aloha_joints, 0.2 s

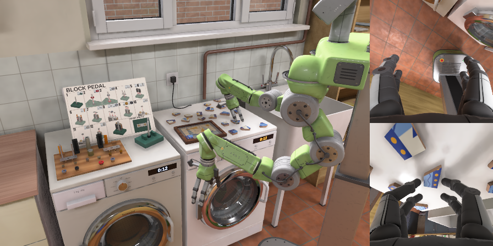R joints 13 19 54 29 88 163 145, 515 -370 877, -34 -20 -92, 53 -85 0, 40, tips 18 -28 147, 18 28 147, -18 28 147, -18 -28 147. L joints 11 -38 65 84 57 -144 135, 381 257 810, 0 0 -100, 0 -100 0, 126, tips 18 74 147, 18 -74 147, -18 -74 147, -18 74 147. Torso joints 668. Base. Camera -82 1109 1603, 50 -75 -43, -83 -55 -1
[0.197, -0.655, 1.129, 1.459, 0.990, -2.508, 2.363, 1.00, 0.018, 0.074, 0.147, 0.018, -0.074, 0.147, -0.018, -0.074, 0.147, -0.018, 0.074, 0.147, 0.229, 0.328, 0.946, 0.509, 1.541, 2.848, 2.535, 0.32, 0.018, -0.028, 0.147, 0.018, 0.028, 0.147, -0.018, 0.028, 0.147, -0.018, -0.028, 0.147, 0.668, 0.000, 0.000, 0.000]

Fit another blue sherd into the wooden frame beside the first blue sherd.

[0.197, -0.655, 1.129, 1.460, 0.990, -2.508, 2.363, 1.00, 0.018, 0.074, 0.147, 0.018, -0.074, 0.147, -0.018, -0.074, 0.147, -0.018, 0.074, 0.147, 0.230, 0.320, 0.915, 0.555, 1.559, 2.834, 2.550, 0.16, 0.018, -0.016, 0.147, 0.018, 0.016, 0.147, -0.018, 0.016, 0.147, -0.018, -0.016, 0.147, 0.668, 0.000, 0.000, 0.000]
